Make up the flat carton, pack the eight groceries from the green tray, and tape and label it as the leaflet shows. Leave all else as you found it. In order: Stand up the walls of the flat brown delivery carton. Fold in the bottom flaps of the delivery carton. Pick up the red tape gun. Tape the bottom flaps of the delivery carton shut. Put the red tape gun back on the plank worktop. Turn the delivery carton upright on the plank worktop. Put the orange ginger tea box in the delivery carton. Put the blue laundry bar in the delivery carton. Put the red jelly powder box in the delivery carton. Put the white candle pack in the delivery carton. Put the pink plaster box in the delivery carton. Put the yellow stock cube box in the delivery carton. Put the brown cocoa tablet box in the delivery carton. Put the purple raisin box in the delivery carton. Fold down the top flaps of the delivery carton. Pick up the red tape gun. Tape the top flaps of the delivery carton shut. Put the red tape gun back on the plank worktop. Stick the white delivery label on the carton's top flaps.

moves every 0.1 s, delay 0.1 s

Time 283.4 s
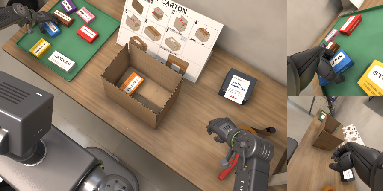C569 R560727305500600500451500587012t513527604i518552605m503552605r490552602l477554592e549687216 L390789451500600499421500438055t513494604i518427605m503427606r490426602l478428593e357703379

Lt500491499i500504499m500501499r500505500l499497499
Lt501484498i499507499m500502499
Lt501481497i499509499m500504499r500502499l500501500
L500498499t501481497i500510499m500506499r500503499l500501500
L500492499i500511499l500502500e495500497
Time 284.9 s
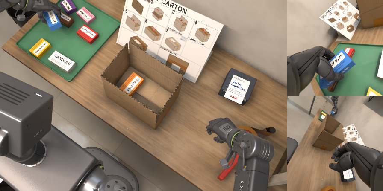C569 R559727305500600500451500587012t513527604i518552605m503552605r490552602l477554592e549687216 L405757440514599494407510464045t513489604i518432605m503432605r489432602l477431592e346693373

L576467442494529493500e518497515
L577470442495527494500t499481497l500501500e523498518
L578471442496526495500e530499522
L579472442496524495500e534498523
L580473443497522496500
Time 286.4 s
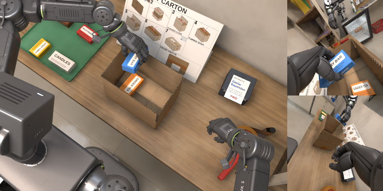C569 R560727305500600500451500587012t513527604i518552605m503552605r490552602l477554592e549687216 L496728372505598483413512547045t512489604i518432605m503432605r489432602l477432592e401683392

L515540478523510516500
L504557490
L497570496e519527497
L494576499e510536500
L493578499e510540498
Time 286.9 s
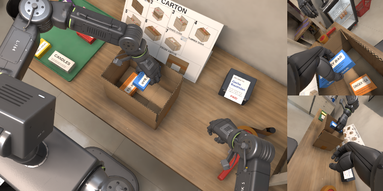C569 R560727304500600500451500587012t513527604i518552605m503552605r490552602l477554592e549687216 L504744364485598509420483557045t512489604i518432605m503432605r489432602l477432592e421680387

L494579498e510543496
L494579497e508546494
L494575498e508545492
L494559499
L495539499
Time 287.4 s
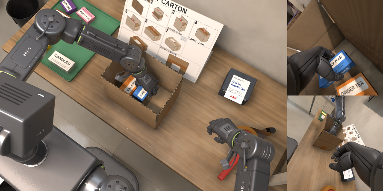C569 R560727304500600500451500587012t513527604i518552605m503552605r490552602l477554592e549687216 L502775363485598510420482558045t512489604i518432605m503432605r489432602l477432592e425696386

L496524499
L497516499t501486498i500508499m501504499r500502500l500501500
L498510499t500495500i500503500m500501500r500501500
Lt500501500i500499500m500499500r500499500l500499500
Li500499500m500499500l500498500
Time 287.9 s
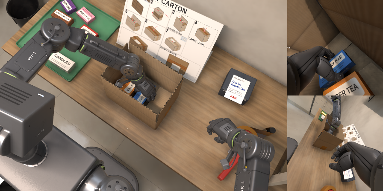C569 R560727305500600500451500587012t513527604i518552605m503552605r490552602l477554592e549687216 L501787363486598510420483558046t513490604i518432605m503431605r489432602l477432592e426704384

Lt500501500i500498500m500498500r500498500l500497500
Lt500502500i500498500m500497500r500497500l500497500
Lt500506500i500495500m500495500r500494500l500493499
hold
Lt500505500i500497500m500498500
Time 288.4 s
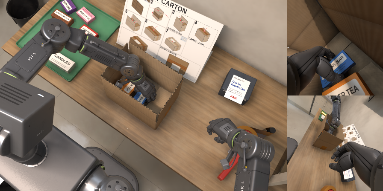C569 R560727305500600500451500587012t513527604i518552605m503552605r490552602l477554592e549687216 L501788363486598510420483558053t512493605i518428605m503428605r489428602l477427592e426704384

Lt500501500l500499500
L499497500
L499485500t500499500
L499469500
L500447500e495467508
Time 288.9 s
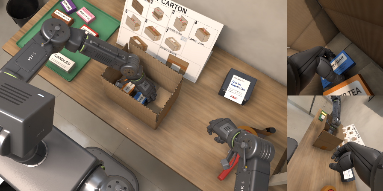C569 R560727305499600500451500587012t513527604i518552605m503552605r490552602l477554592e549687216 L501787363486598510420483558059t512497605i518425605m503426605r489425602l477423591e426704384

L502430500e494457508
L503419500e493453507
L503414500e491454505
L503412500e493455502
L502412500e492457500
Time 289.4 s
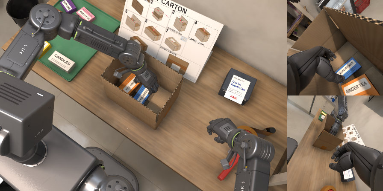C569 R560727305499600500451500587012t513527604i518552605m503552605r490552602l477554592e549686216 L502761363486599510420483557059t512496605i518425605m503426605r489425602l477423591e423688387

L497414504e489459499
L489420509e482465500
L469441522e467475504
L452466536500499500500t500503500i500498500m500497500r500497500l500498499e449489508
L445491554501489498500t500508500i500492500m500491500r500492500l499493497e438500509
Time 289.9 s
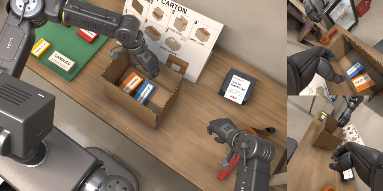C569 R560727304499600500451499587012t513527604i518552605m503552605r490552602l477554592e549687216 L500729366486599510420483557059t512496605i518425605m503426605r489425602l477423591e416672388

L447508567503478495500t500508500i500492500r500492500e435508507
L450520573504469493500i500494500r500494500l500496498e437511503
L452527573505465492500l500499499e440512499
L452533571505463493500
L453538568504462493500l500499500
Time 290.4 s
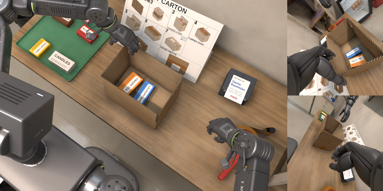C569 R560727305500600500451500587012t513527604i518552605m503552605r490552602l477554592e549687216 L481731391490599510406487532076t512505605i518416605m503417605r489416602l477417588e391674391

L454542564503463493500
L455545559503465493500
L455547554502467494500e473519494
L456546549501469494500e480517495
L457546545499469495500
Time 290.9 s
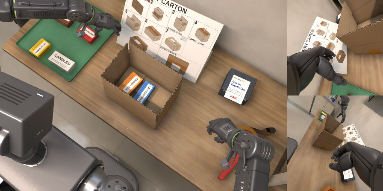C569 R560727305500600500451500587012t513527604i518552605m503552605r490552602l477554592e549687216 L464747417494599510401496483076t512505605i518416605m503417605r489416602l477416588e375682389

L457545542498469495500
L456543541497469496500
L458540537496470496500
L468528527497478497500
L481516515
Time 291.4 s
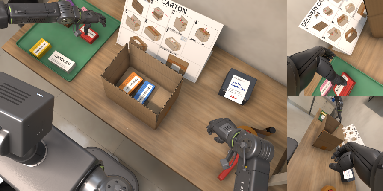C569 R560727305500600500451500587012t513527604i518552605m503552605r490552602l477554592e549687216 L448765434498600504417500445076t512505605i518416605m503417605r489416602l477416588e369689387

hold
hold
hold
hold
hold
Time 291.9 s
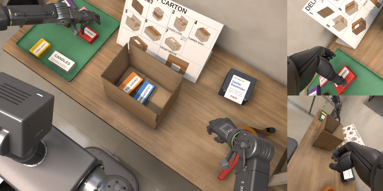C569 R560727305500600500451500587012t513527604i518552605m503552605r490552602l477554592e549687216 L443769438499600503423501436076t512505605i518416605m503417605r489416602l477416588e369691387

hold
L499500499
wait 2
L485510510498489499500
L473519520497481499500
L473520520497481499500
hold
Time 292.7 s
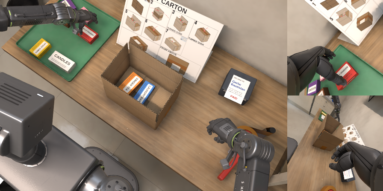C569 R560727305500600500451500587012t513527604i518552605m503552605r490552602l477554592e549687216 L438772441499600500431500427076t512505605i518416605m503417605r489416602l477416588e368692386

hold
hold
hold
L499499499
L499512498500499500500
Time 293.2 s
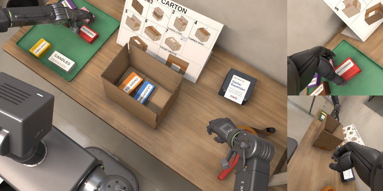C569 R560727305500600500451500587012t513527604i518552605m503552605r490552602l477554592e549687216 L436775443500600500437499423076t512505605i518416605m503417605r489416602l477416588e368694386

L499534497e513515503
L500546495e517521503
L500542496e517520503
L500528497t500495500i500506500m500506500r500506500l500504502e511514501
L499514498t500489500i500512500m500512500r500511500l500509504e507508501
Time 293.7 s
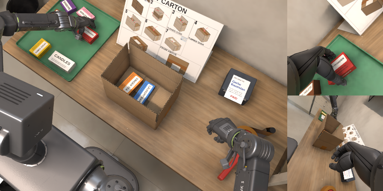C569 R560727305500600500451500587012t513527604i518552605m503552605r490552602l477554592e549687216 L436787442500600499437499422076t512505605i518417605m503417605r489416602l477417588e373699387

Lt500489500i500512500m500513500r500512500l500510503e503503500
Lt500490500i500505500m500505501r500506500l500509502
Lt500499500i500498500m500505500r500505500
Lt500494500i500503500m500501500r500505500l500503500
Lt501487500i500508500m501504500l500501500
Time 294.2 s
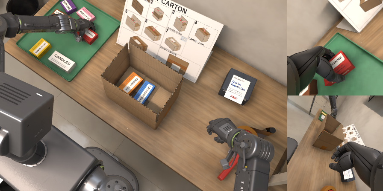C569 R560727305500600500451500587012t513527604i518552605m503552605r490552602l477554592e549687216 L436789442500600499437499422057t513496605i518426605m503428605r489428602l477428592e374701387

Lt501480498i500511499m501504499r500502500
L500496499l500501500
L500489500t500480498i499509499m500505499
L500477500
L499464500i500510499l500502500
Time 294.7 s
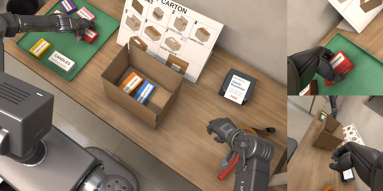C569 R560727305500600500451500587012t513527604i518552605m503552605r490552602l477554592e549687216 L436788442499600500437499422053t514494605i518428605m503428605r489429602l477429592e374700387

L502449495502504499500t499481498
L508433488505512497500
L516425476506520496500e471469490
L524424463505526496500e474471490
L532430451503528497500e483475491
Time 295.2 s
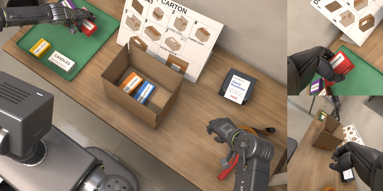C569 R560727305500600500451500587012t513527604i518552605m503552605r490552602l477554592e549687216 L439766439502600505428505431053t514494605i518428605m503428605r489429602l477430591e365691385

L540439442501530498500e493480496
L547447437500531500500t498481498i500510500r501503500l501502500e503482501
L552454435498531501500e515484507
L555459434497531501500e528484512
L558463434497530502500e539482515
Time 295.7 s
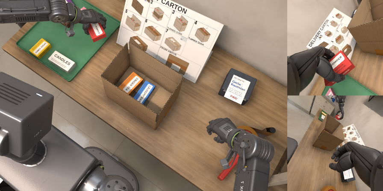C569 R560727305500600500451500587012t513527604i518552605m503552605r490552602l477554592e549687216 L456743416506600504407507465053t513494605i518428605m503428605r490429602l477430591e362683384

L561466435497529502500e547481516
L564470435497528503500e556481516
L566474435497527502500e563484514
L567478435496526502500e570488511
L568482434497525501500e573493507
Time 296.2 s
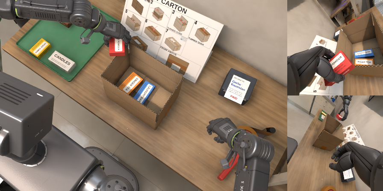C569 R560727305500600500451500587012t513527604i518552605m503552605r490552602l477554592e549687216 L480731391503600499400503502053t513494605i518428605m503428605r490429602l477430591e380676389

L568486433497524501500e577497502
L565492433498525501500e579500496
L561500434499528500500e578508491
L550509443501529499500
L534517459503529498500
